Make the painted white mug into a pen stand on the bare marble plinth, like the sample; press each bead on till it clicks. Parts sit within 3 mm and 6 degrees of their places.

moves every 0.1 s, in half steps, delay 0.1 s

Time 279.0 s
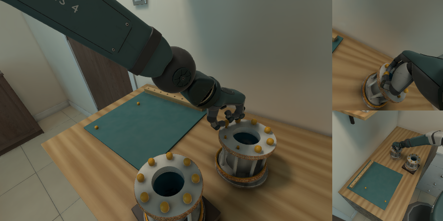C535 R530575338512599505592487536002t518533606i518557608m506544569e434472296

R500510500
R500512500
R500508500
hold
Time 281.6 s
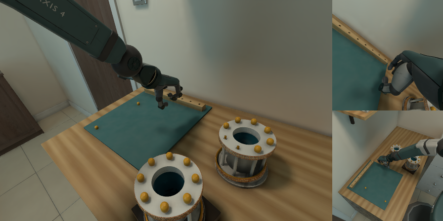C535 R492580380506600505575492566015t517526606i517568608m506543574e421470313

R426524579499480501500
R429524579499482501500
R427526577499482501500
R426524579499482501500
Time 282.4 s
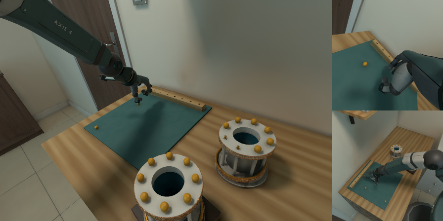C535 R463592413503600503554496584015t517526606i517568608m506543574e414480331

R461536540500492500500
R475534523
R488526511500498500500
R496514504
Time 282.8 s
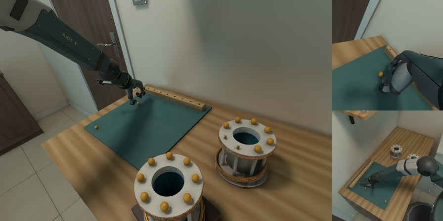C535 R454600422502600503548497588015t517526606i517568608m506543574e412488338

R497506500
hold
hold
hold
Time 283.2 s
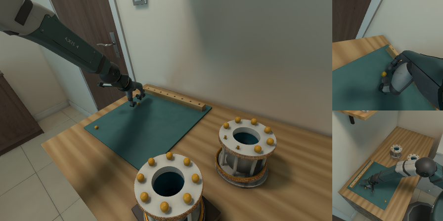C535 R454602422502600503548497588015t517526606i517568608m506543574e412489338

R500510503501500499500t500505500i500495500
R501518504
R501520504i500495500
R501516501i500495500
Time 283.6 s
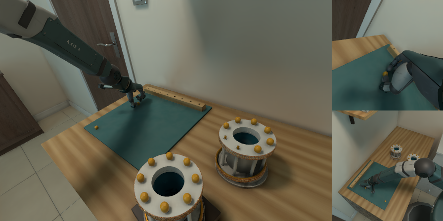C535 R454604423502600503548496588009t517530606i518564608m506543574e412490339

Rt500501500i500495500
Rt500502500i500495500
Rt500503500i500495500
Rt500503500i501495500
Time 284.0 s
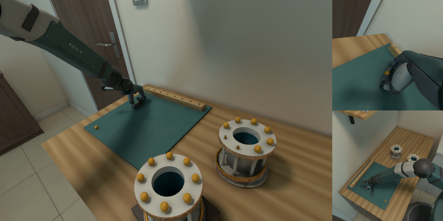C535 R454605423502600503548496588004t517532606i518559608m506543574e413492340

Rt500500499i500498498m500500499
Rm500500497
hold
R500494500t501503499i500498500m500500497
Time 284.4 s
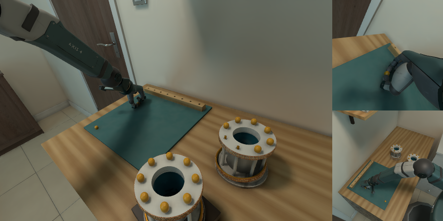C535 R454605423502600503548496588004t517532606i518558607m506543572e413492340

R504476493m500500497
R512458483500504500500
R529450464500508500500
R545450443500512500500
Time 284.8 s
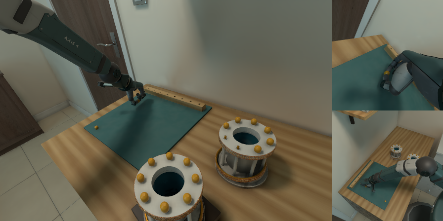C535 R457598419502600503550496586003t518533606i518558608m506543569e413486336

R557456426500516500500
R562464420500516500500
R563472418499516501500
R564474417499518501500
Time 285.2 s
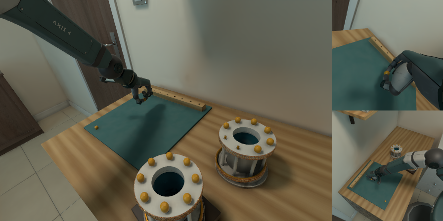C535 R467591405502600504559496581002t518533606i518558608m506543569e415478328

R566474415500518500500
R569474415500518500500
R567474417500518500500
R566474415499518501500
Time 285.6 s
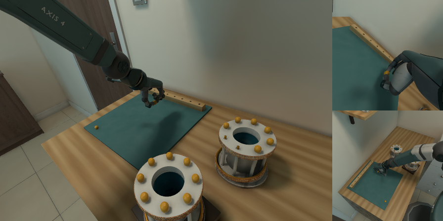C535 R481585387503600503570496572002t518533606i518558608m506543569e418472318

R567474414499520501500
R567474414500520500500
R566474415499518499500
R566474415499518499500i501497498
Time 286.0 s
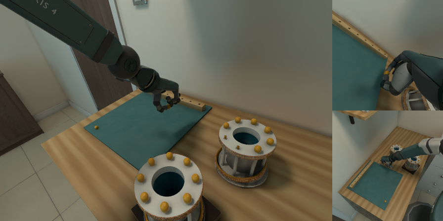C535 R494579369503600503579496561002t518533606i518558608m506543569e421468309

R564476414500520500500
R567474414500520500500
R567472414500520500500
R564474414500518500500
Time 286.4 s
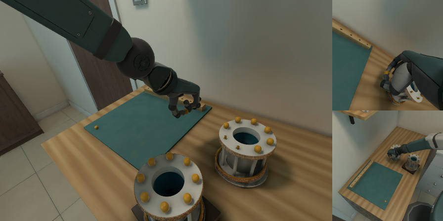C535 R508574351503600502587496549002t518533606i519558608m506543569e424466301

R564476414499518499500
R564476414500518500500
R564478417500518500500
R560486421500516500500
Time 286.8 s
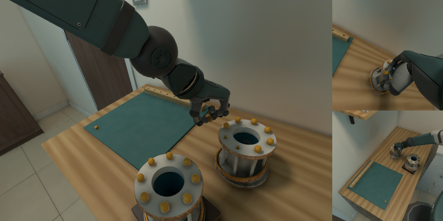C535 R521568333503600502593496536002t518533606i519558608m506543569e426465294

R550500431500514500500
R540510446500510500500
R525518465499506499500
R513522482
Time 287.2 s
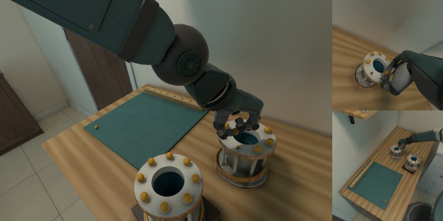C535 R530569320503600501596496527002t518533606i519558608m506543569e431467289

R504514493
hold
hold
hold
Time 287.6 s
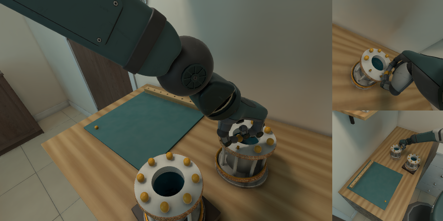C535 R531571319504600501596496527002t518533606i519558608m506543569e433469288

hold
R500512500500500503500
R500522500
R501520501500500503500
R500512500
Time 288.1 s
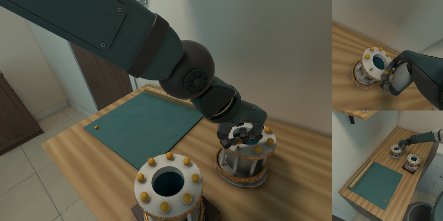C535 R531574319503600501596497526002t518533606i519558608m506543569e434470289

R500508500
R500510500
R500512500
R499510499
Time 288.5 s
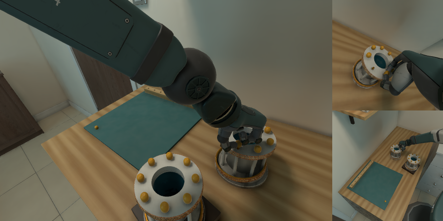C535 R531576319502600500596498526002t518533606i519558608m506543569e435471289

R500506500
R500502500
hold
hold
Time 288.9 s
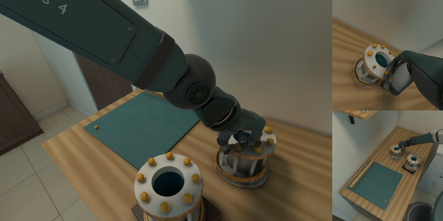C535 R531578319502600500596498526002t518533606i519558608m506543569e436472289

R500498500t500501500i500498500
Rt500500499i500499500
R500496500t500498500i500502500
R500494500t500495501i500504499
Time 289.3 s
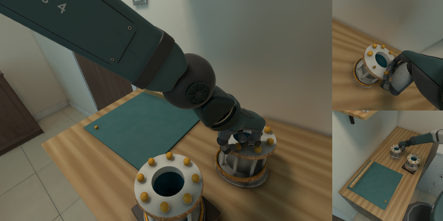C535 R531577319502600500596498526003t518533606i519558609m506543569e436472289

R496478501t499492500i499510499m500500501
R489464505500498500500t499494500m500500503
R466466519500494500500t500498500i499505500m500500504
R441476534500492500500m500500504
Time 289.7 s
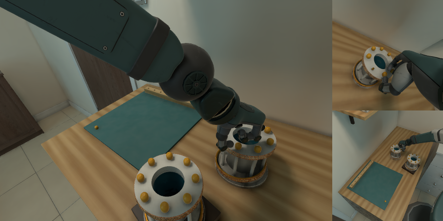C535 R529572320502600500596498527015t517525606i518568608m506543571e431468289

R418494545500488500500t500501500
R407508550500486500500
R404516553500484500500i500499500
R404520556500482500500
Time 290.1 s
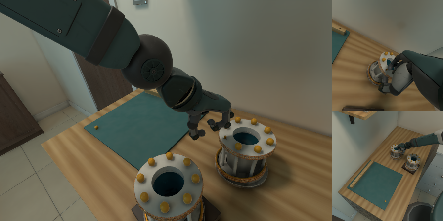C535 R514571328503600501594497535015t517526607i517568608m506543574e424463291

R404522556499482501500
R402524554500482503500
R404522556501482501500
R402522557500480500500
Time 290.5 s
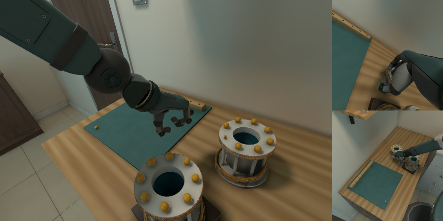C535 R492576341502600501587497549014t517526606i517567608m506543574e415458295

R402522557500478500500
R401522555500478500500
R401522555501478501500
R401522555501476501500
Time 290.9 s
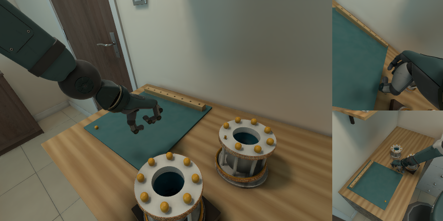C535 R474580351503600502579497561014t517526606i517567608m506543574e411457299

R401522558500474500500
R402522557501474501500
R401522555501474501500
R400522557501474501500
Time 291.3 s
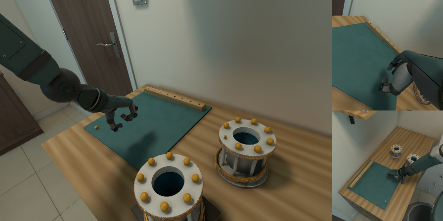C535 R454585363503600502567497574014t517526606i517567608m506543574e406458305

R400522557501474501500
R401524555501474501500
R404526556501474501500
R408532551500476500500
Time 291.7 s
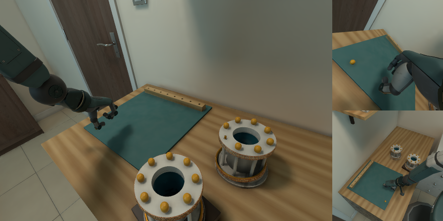C535 R433590374502600503551496586014t517526606i517567608m506543574e400460313

R424536542500480500500
R443538532501486501500
R464534520501492501500
R480528511
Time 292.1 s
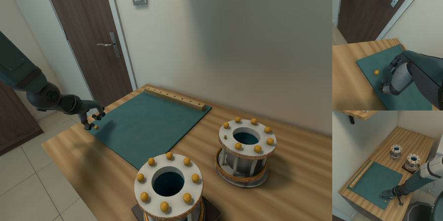C535 R418598383502600503538496592014t517526606i517567608m506543574e397465322

R490516504500498500500
hold
R500500500
hold
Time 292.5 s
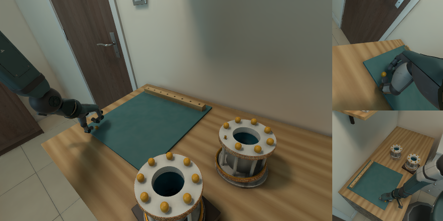C535 R416601385501600503536496593014t517526606i517567608m506543574e397467326

hold
hold
R500510503t500505500i500495500
R501520504
R501522504i500495500
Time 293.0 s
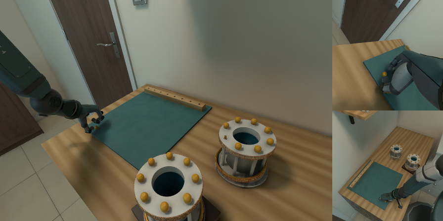C535 R416603385501600503536497593010t517529607i517565608m506543574e397468327

R500516500i500495500
Rt500501500i500495500
Rt500502500i500495500
Rt501503500i501495500
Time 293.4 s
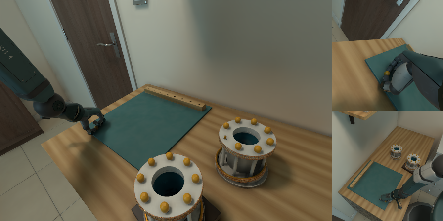C535 R416606385501600503536497593005t517532607i518559608m506543574e398470329

Rt500499499i500499499
Rt500501498i500498498m500500499
Rm500500497
Rt500503499
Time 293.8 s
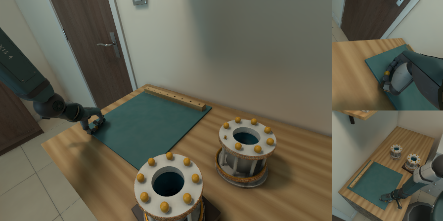C535 R416606385501600503536497593003t517532606i518558608m506543573e398470329

R501494501m500500497
R509476497500502500500t500501500m500500497
R520456489500506500500i500497499
R546448476500512500500
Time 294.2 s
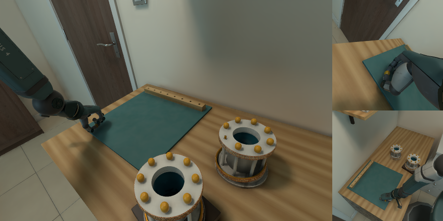C535 R417602385501600503537496593002t518533606i518558608m506543569e398469327

R570448464500520500500
R589456457500524500500
R597464452500526500500
R600470449499526499500
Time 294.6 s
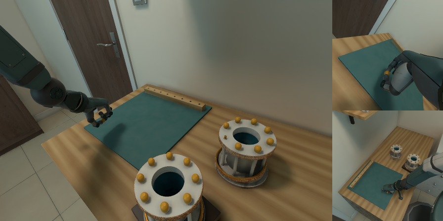C535 R432592377501600504550496586002t518533606i518558608m506543569e400462316

R600472449499526499500
R602472447499526499500
R602472447499526499500
R603472449500526500500
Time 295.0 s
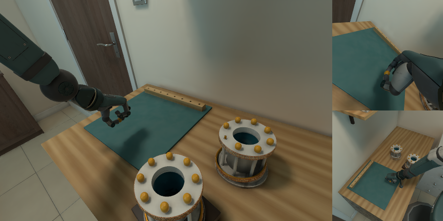C535 R452586366502600503566496575002t518533606i518558608m506543569e405459308

R603472449500524500500
R603472446499522499500
R600472446499522499500
R600472446500522500500
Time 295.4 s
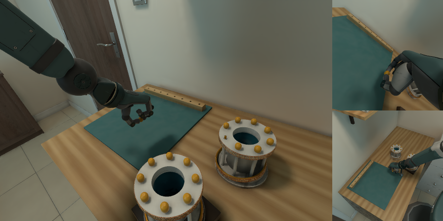C535 R473580355502600502578497562002t518533606i518558608m506543569e410458301

R602472447500522500500
R600472449499520499500
R599472447499518499500
R599472447499518499500
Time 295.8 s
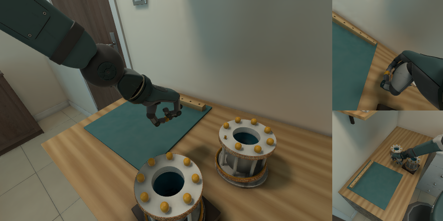C535 R494573345502600502587497549002t518533606i518558608m506543569e415459296

R599474447500518500500
R598476449501516499500
R593482450500514497500
R580494457499512499500
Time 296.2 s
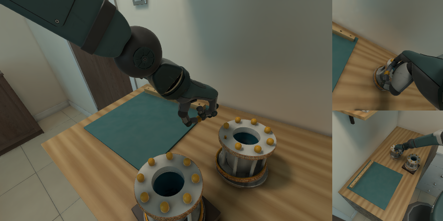C535 R515568334503600502593497538002t518533606i518558608m506543569e422462293

R563508465500510500500
R540518478
R520522486500502497500
R507514493
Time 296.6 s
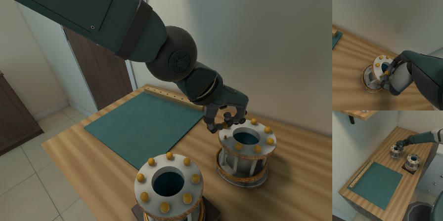C535 R527571328503600501595497532002t518533606i518558608m506543569e431468292

hold
R500500500
R500500500
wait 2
R499512501500500503500
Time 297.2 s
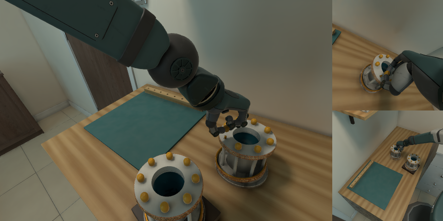C535 R527572328504600501595496532002t518533606i518558608m506543569e431468292

R500522503
R500520503
R499514501
R497510500
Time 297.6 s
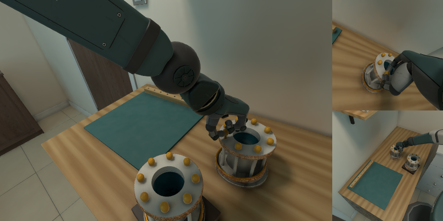C535 R527575328502600501595497532002t518533606i518558608m506543569e433470292

R500510500
R500510500
R500510500499500501500
hold
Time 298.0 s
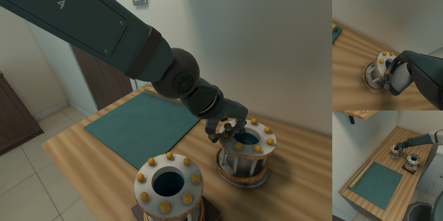C535 R527577328502600501595497532002t518533606i518557608m506543569e433471292

hold
hold
R500500500
hold
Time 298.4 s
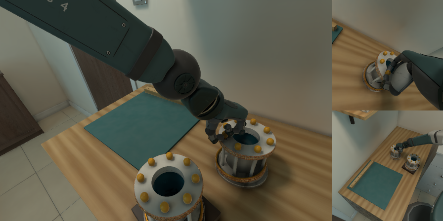C535 R527578328502600501595498532002t518533606i518557608m506543569e434471293

R500498500
R500486500
R500474500
R500472500
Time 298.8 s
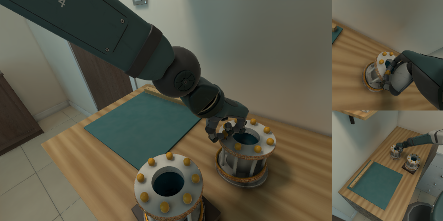C535 R527575328502600501595498532002t518533606i518557608m506543569e433470292

R500478500
R500490500500500500500
hold
hold
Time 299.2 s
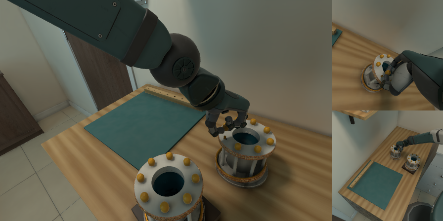C535 R527572328502600501595498532002t518533606i518557608m506543569e432469292

R500502500
R499510499497496500500
R497518500494494503500
R497518500494494503500
R500514500
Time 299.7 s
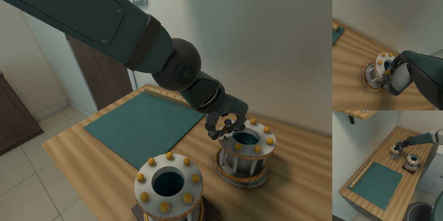C535 R526575328501600498594500535002t518533606i518557608m506543569e433470292

R500510500
R500510500
R500510500
R500510500
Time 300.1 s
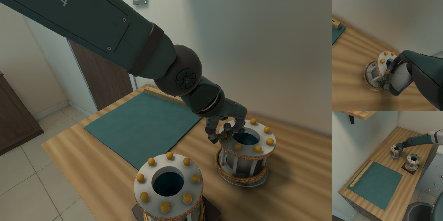C535 R526577328501600497593500536002t518533606i518557608m506543569e434471293

R500508500
hold
Rt500501500i500498500
hold
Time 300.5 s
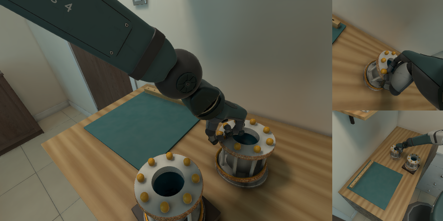C535 R526578328501600497593500536000t518534606i519555607m506543569e434472293

Rt500501500i500499500
Rt500502500i500499500
Ri500498500
hold
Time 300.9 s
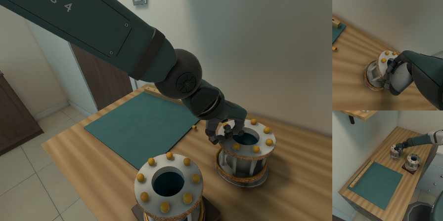C535 R526578328501600497593500536000t518535606i519554607m506543568e434472293

hold
Rt500502499
hold
hold
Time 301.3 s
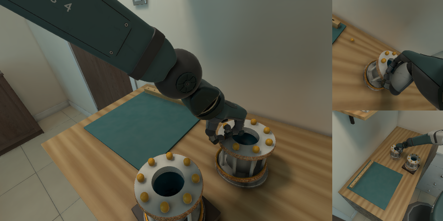C535 R526578328501600497593500536000t518536606i519554607m506543568e434472293

Ri500498500
hold
hold
hold
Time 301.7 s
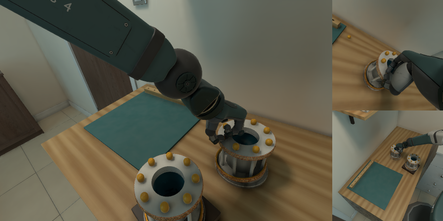C535 R526578328501600497593500536000t518536606i519553607m506543568e434472293

hold
hold
hold
hold
